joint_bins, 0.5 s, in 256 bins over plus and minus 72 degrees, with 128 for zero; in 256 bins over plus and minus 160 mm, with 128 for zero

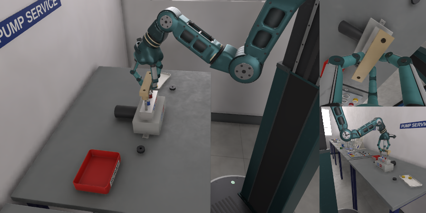R joints 50 8 113 10 -81 166, 346 -291 178, 0 -1 -100, -82 57 -1, 33, tips 0 -30 152, 19 11 150, -19 11 150. Torso joints 825. Base. Camera 643 434 687, -33 -71 -62, -90 44 -3

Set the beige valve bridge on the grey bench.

141 120 137 136 125 118 32 128 128 128 129 127 128 126 127 128 128 128 128 128
